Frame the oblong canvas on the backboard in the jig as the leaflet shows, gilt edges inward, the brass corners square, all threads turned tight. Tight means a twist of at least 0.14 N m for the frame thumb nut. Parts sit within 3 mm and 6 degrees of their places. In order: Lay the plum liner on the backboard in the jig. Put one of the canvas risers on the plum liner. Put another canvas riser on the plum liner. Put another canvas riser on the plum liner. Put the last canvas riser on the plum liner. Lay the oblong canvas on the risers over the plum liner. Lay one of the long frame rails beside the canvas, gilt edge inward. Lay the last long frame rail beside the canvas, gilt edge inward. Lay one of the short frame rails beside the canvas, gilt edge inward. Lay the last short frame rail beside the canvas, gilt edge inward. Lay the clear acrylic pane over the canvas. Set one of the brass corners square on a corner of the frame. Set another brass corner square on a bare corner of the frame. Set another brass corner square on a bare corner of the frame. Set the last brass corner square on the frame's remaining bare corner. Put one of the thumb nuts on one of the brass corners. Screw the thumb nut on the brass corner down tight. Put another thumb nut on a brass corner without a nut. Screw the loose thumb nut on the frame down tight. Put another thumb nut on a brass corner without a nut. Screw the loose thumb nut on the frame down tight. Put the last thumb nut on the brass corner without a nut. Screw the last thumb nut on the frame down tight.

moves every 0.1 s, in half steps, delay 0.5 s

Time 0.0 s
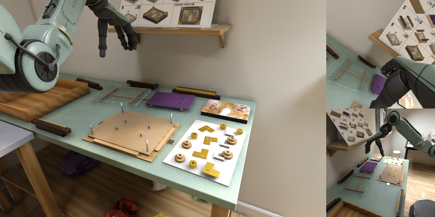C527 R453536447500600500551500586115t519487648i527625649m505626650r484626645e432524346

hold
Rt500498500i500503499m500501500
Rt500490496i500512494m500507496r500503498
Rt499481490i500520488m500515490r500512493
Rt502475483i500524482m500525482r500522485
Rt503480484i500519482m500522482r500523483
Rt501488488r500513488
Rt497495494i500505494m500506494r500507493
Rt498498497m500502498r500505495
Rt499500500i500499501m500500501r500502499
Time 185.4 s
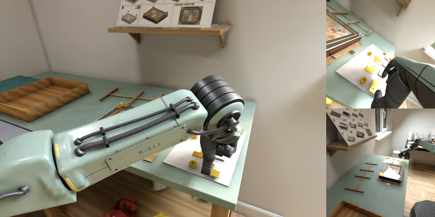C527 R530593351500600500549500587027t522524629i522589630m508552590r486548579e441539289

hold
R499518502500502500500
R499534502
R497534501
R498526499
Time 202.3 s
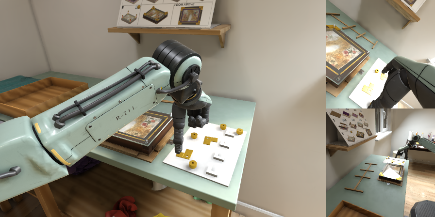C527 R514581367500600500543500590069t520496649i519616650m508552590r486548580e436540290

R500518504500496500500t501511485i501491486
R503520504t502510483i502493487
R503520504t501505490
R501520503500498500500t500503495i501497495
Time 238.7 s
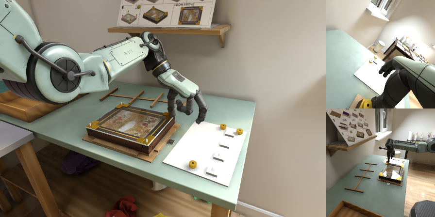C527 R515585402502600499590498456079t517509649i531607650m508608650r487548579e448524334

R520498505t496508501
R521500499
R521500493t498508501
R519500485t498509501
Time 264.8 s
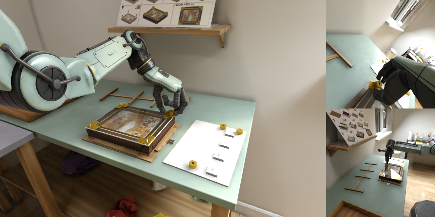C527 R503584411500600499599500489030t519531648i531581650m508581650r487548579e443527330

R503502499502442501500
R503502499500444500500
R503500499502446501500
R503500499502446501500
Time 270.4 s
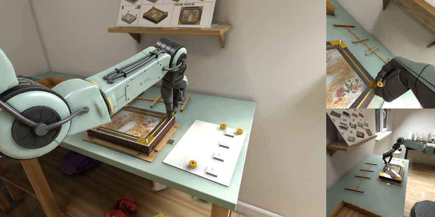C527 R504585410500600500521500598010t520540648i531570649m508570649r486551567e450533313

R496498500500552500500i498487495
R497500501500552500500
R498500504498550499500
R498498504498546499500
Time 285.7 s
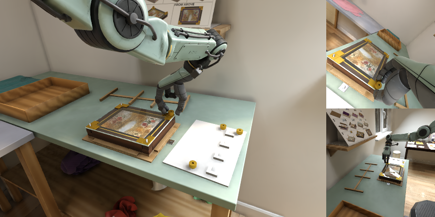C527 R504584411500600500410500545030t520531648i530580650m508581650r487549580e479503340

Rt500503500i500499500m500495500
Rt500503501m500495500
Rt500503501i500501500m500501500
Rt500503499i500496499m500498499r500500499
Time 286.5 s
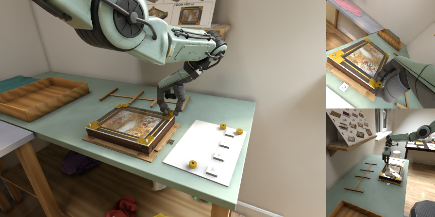C527 R504585411500600500411500545014t520538649i531572650m508571650r487549580e479503341

R502500496500548500500t502519493i498489496m500489495r500500497
R501500498500550500500t502520493r500500497
R499498497500550500500i498489496r500501497
R499498497501548498500r500501497
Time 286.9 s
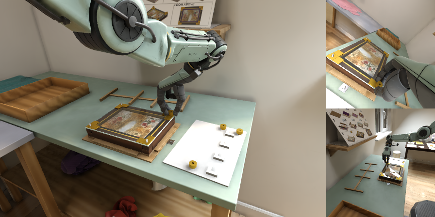C527 R505585410500600500415500553010t520541648i531571650m508570650r487549577e476510336

R499500497501548498500
R499498497500550500500r500501497
R499498497500548500500
R499500497500548500500
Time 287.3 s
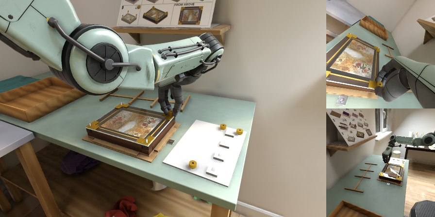C527 R505585410500600500436500577010t520541648i531570650m508570650r487549573e469518328

R499498497501550498500t503520493r500501499
R498498499501550498500
R499498502500546500500
R499498502500530500500
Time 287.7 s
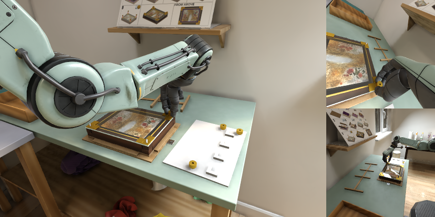C527 R505585410499600500473500596010t519541648i531570650m508570650r487550569e458528318

R499498502501512498500
Rt503518493
Rt502513496i498492498m500492497
hold
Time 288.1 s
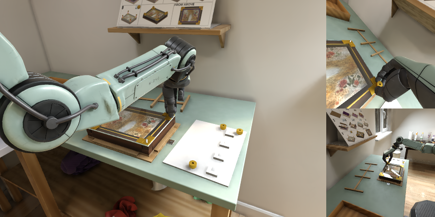C527 R504585410500600500510500599010t520541648i531570650m508570650r487551568e451533313

hold
Ri498493497
hold
R499498497500508500500t502517494i498492497m499492496
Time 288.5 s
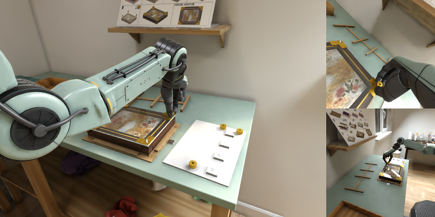C527 R504585410500600500520500598010t520541648i531570650m508570650r487551568e450533312

R497498496500528500500
R497500496498546499500t502519494i498490497m499491496
R497498496498550499500t502518494
R496498498500550500500t502520493i498488496m500489495
R496500498500552500500t502522492i498486495m500487494
R496500498500552500500t503524491i498486494m500487493
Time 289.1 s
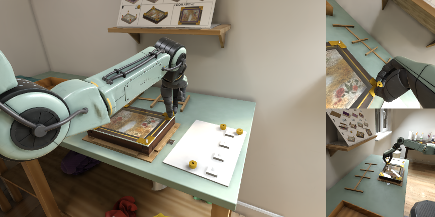C527 R504585410500600501525500597010t520540648i530570650m508570650r487551568e448534311

R497498501498550499500
R499498502498542499500
R500498500500524500500
hold
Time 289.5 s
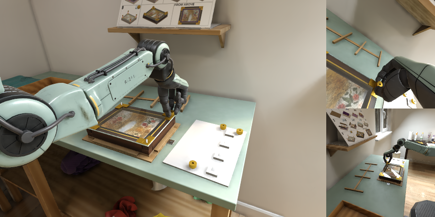C527 R504585410500600500555500583010t520541648i530571650m507570650r487551568e444535310

Rt503523492i497488496m499488495
Rt502516494i498491497m499492496r500501499
hold
hold
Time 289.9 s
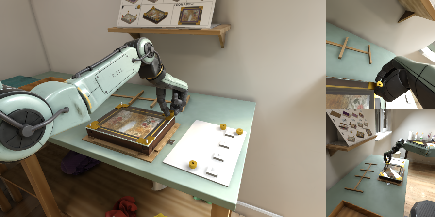C527 R504585410500600500583500556009t520541648i531570649m508570649r487551568e442535313

hold
hold
hold
R498496499
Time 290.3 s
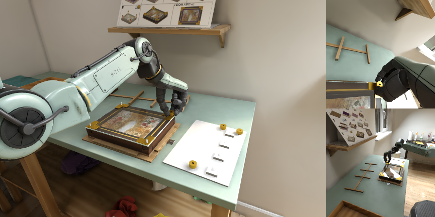C527 R504585410500600500583500555010t520541648i531570650m508570649r487552567e442535313

hold
Rt501517494m500491496
hold
Rt501518494i498489496m500490496
R498496499500518500500t502522492i497488495m499489495
R495496497500538500500t502524491i497487495m499487494
R494498499498548499500
R496496500498552499500i497486495
R496496498500552500500
R498498499499552502500
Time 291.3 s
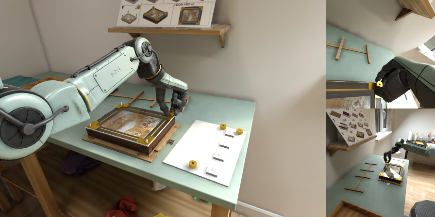C527 R504585410500600500584500554010t520541648i531570650m508570650r487552567e442535313

R500496500499552502500
R501496498498550499500
R501496498498534499500
hold
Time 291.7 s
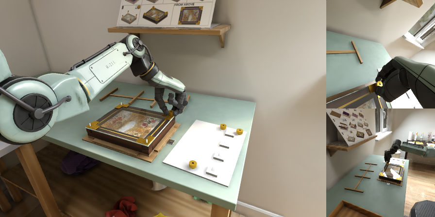C527 R504585410501600500598499520009t520542647i531571650m507570650r487552567e441533319

Rt502522492m500488495
Rt501515495i499490496m500492496
Rt501518494i498488496m500490496
Rt501521492i498487495m500489494
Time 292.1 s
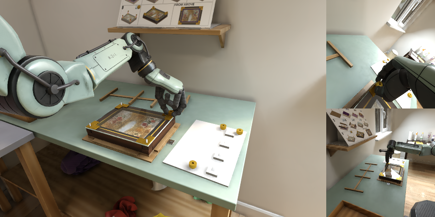C527 R504585410501600500598499483009t520541648i530571650m507569650r487552567e443528329

R498496499500502500500t501524491i497486495m500488494
R498498499500518500500m499488494
R497498501500538500500
R496496503499548502500
R497496501499550502500
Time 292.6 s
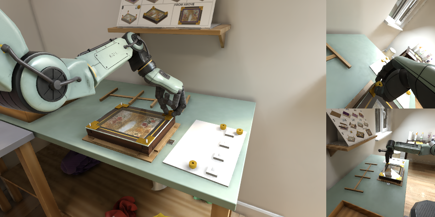C527 R504585410500600500598500480010t520541648i531570650m508569650r487552567e443526331

R497498501500550500500
R497498501500552500500
R500498500499548502500
R501498498499544502500
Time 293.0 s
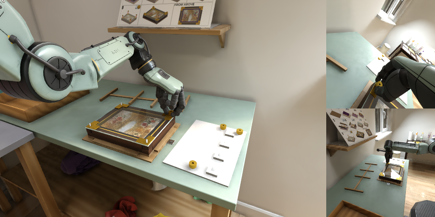C527 R504585411500600500590500457009t520541648i531570650m507570650r487552567e445521339

R501496498499534502500
R499496497502518501500t501518494i498489496m500491496
Rt501516494i498490496m500492496
R499496497499500502500t501517494m500491496
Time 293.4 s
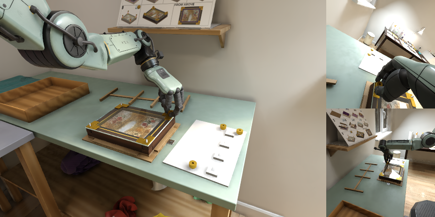C527 R504585411501600500568499427009t520541648i531570650m507569650r487552567e451509352

Rt501520493i498488496m500490496
Rt502523491i497487495m500489495
Rt502525491m499488494
Rt501514496i498493498m499493497
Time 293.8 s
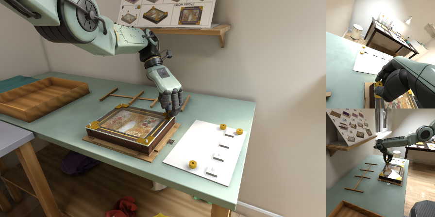C527 R504585411501600501555500416010t520541648i531570650m508569650r487552567e454503357

Rt500501500i500499500m500499500
Rt500499500i501500500m500501500
Ri500500499
Rt500500499i500501499m500501499
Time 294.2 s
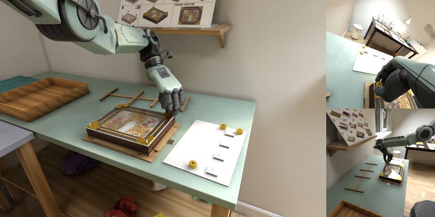C527 R504585411500600500555500417010t520541648i531570650m508569650r487552567e454502357

R500500500t500500499m500501500
Rt500496500i500504500m500505500
Rt499491500i500510500m500510500r500498505
Rt499493501i499509500m500508500r500498506
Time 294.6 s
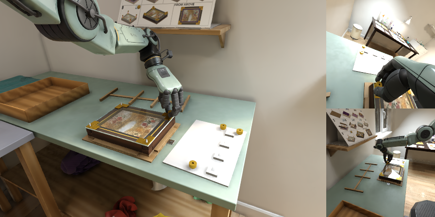C527 R504585410500600500555500417013t520538648i532571650m508571650r487552567e454502357

Rt499497500i499504500r500499506
Rr500499507
Rt500501500r500499506
R500500500500492500500r500498505
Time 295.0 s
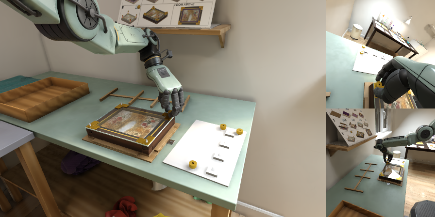C527 R504585410500600500555500417023t520534648i532577650m508576650r487552568e454502357

R496498503500474500500
R495498502500462500500
R495498502501456498500
R496498500501448498500
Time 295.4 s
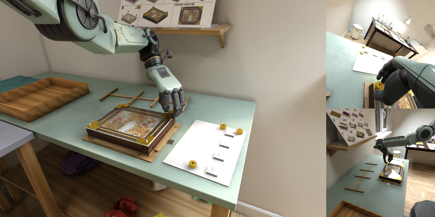C527 R504585410500600500555500417030t519531648i531581650m508580650r487549577e454502357

R499498497500442500500
R500498496500438500500
R499498497501436498500
R499500497503434499500
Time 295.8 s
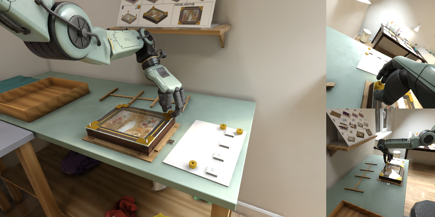C527 R503584411500600500571500430030t519531648i531581650m508580650r487548580e451509352

R500500496502432501500
R500500496500432500500
R502500496501432498500
R501502498502434501500
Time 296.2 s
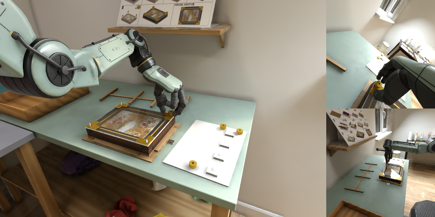C527 R503584411500600499595500469030t519531648i531581650m508580650r487548580e445522337

R502502496502438501500
R501500498502440501500
R501500498502442501500
R503500499502442501500
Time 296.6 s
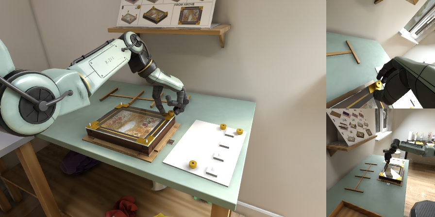C527 R503583410500600499596500527030t519531648i531581650m508580650r487548580e441533319

R503500499502442501500
R503500499502444501500
R503502499501444503500
R504502500501442503500
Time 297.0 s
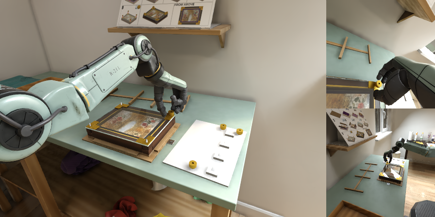C527 R503583409501600499574500568030t519531648i531581650m508580650r487548580e442535311

R504500500501440503500
R504500500499438502500
R504500500499436502500
R504500502499434502500
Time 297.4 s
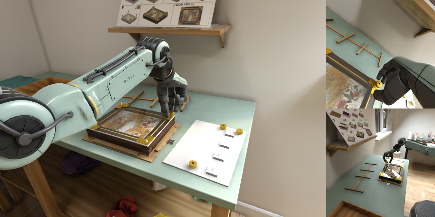C527 R504583409501600500537500593030t519531648i531581650m508580650r487548580e446535310

R504500502499432502500
R504498502499432502500
R502498501499434502500
R502498501498434504500
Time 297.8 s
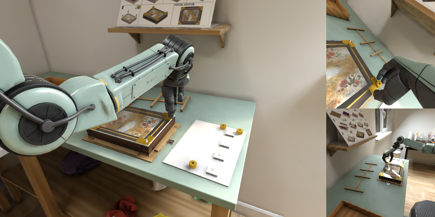C527 R504584409501600500497500600030t519531648i531581650m508580650r487548580e452532313

R501498503498440504500
R497498505499448502500
R496500504500452500500
R496498503498466499500
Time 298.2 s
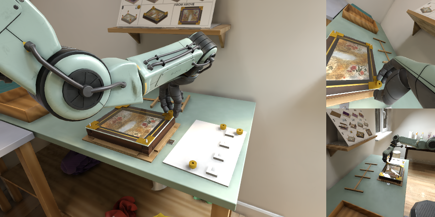C527 R505584409501600500442500582030t519531648i531581650m508580650r487548580e467521325

R497498501497486501500
hold
R500498500500500500500
hold
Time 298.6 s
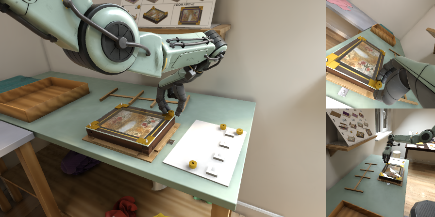C527 R505584410500600501416500554030t519531648i531581650m508580650r487548580e475511335

R500500500
hold
hold
hold
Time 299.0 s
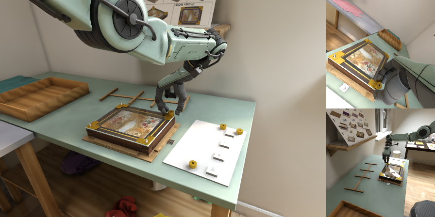C527 R504584410500600500410500544030t519531648i531581650m508580650r487548580e478504340

Rt500499500i500501500
R501504498t500503500i500497500m500496500
R501506498t500504500i500496500m500495500
Rm500495500
R500502500t500503500i500496500m500495500
Rt500503500i500496500m500495500
R500500500t500503500i500496500m500495500
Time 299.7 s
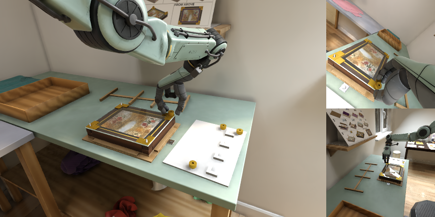C527 R504584410500600500410500544029t519532648i531580650m508580650r487548580e478504340

Rt500503500i500496500m500500499
Rt500503500i500496500m500501499
Rt500499500i500496500
Rt501507498i499497499m500495499r500500499
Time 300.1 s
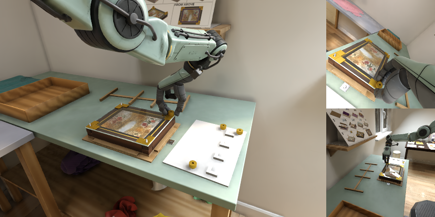C527 R504585410500600500410500544018t519536648i531575650m508573650r487548580e479504340

Rt501516495i498494497m500491497r500500497
R502500501500504500500i498493497m500491497r500500496
R503500499500520500500r500500496
R504498497500536500500r500500497
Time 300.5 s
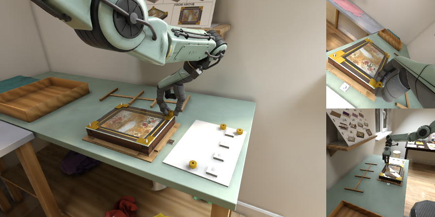C527 R504584410500600500410500544016t520538649i531572650m508574650r487548580e479503340

R502498496500544500500t501516495i499491497m499491496r500500497
R502500496501546498500t501518494i499490496m499489495r500501497
R501500498501548498500t501520493i498489496m499488495r500501497
R499498497502550501500r500501497
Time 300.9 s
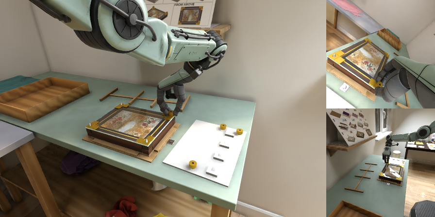C527 R505585410500600499412500547012t520540648i530571649m508571649r487548576e479504340

R499498497502550501500r500501497
R501498498500548500500
R501498498500548500500r500501498
R499500497501548498500
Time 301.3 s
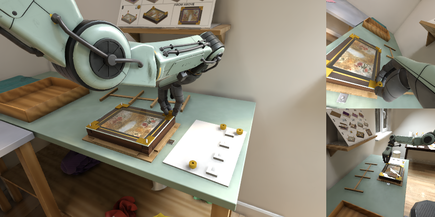C527 R505585410500600499432501574011t520541648i531571649m508571649r487549572e471516331

R499498497501548498500r500502499
R499498497500550500500
R500500500500550500500
R499498502501546498500
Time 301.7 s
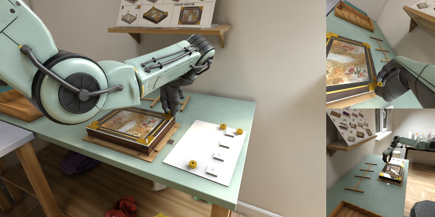C527 R505585410499600500469500595010t520542648i530571649m507571650r487550568e461527320

R500498500501532498500
hold
R502498501t499518494i499490497
Rt498512496i499493498m500492496
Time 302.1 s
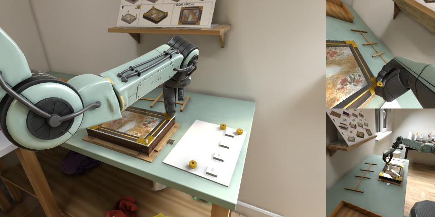C527 R504585410499600500506500600010t520542648i530571649m507571650r487552567e452532314

Rt499515495i499492497m500491496
Rt499517494i498491497m500490495
R500498500500502500500t499521492i498489496m500488494
R499498497500518500500t499518494i498492497m500490495
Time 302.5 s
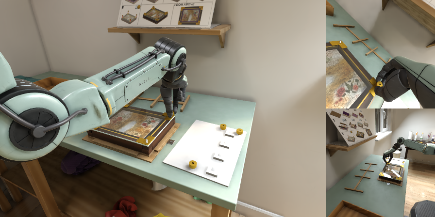C527 R504585410500600501520499598010t520541648i530571649m507571649r487552567e449533312

R500498496500538500500t499516495m500491496
R497498496500548500500t499517494m500490495
R497498496498550499500t499519493i498490496m499488494
R497500496498550499500t500522492i498488496m499486494
R499500497500552500500t500523491m499485493
R500498500500552500500
